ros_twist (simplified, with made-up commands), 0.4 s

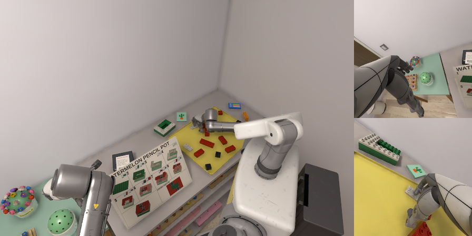R 470 -573 814, 1 0 -100, 83 -56 1, 27, tips 15 21 122, 16 81 123, 7 47 80, -11 43 71. L 606 296 1239, 0 0 -100, -100 0 0, 104, tips 9 10 133, 25 -112 135, 6 -113 135, -11 -113 131. Base. Camera 138 456 1913, 32 -66 -68, -91 -42 -1

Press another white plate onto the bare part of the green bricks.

right_twist: {linear: {x: -0.014, y: 0.009, z: 0.006}, angular: {x: 0.00, y: 0.00, z: 0.00}}
right_gripper: {position: 0.026}
right_thumb: {thumb_x: 0.000, thumb_y: 0.000, thumb_z: 0.000}
right_index: {index_x: 0.000, index_y: 0.000, index_z: 0.000}
right_middle: {middle_x: 0.000, middle_y: 0.000, middle_z: 0.000}
right_ring: {ring_x: 0.000, ring_y: 0.000, ring_z: 0.000}
left_twist: {linear: {x: 0.000, y: 0.000, z: 0.000}, angular: {x: 0.00, y: 0.00, z: 0.00}}
left_gripper: {position: 0.104}
left_thumb: {thumb_x: 0.000, thumb_y: 0.000, thumb_z: 0.000}
left_index: {index_x: 0.000, index_y: 0.000, index_z: 0.000}
left_middle: {middle_x: 0.000, middle_y: 0.000, middle_z: 0.000}
left_ring: {ring_x: 0.000, ring_y: 0.000, ring_z: 0.000}
cmd_vel: {linear: {x: 0.000, y: 0.000}, angular: {z: 0.000}}
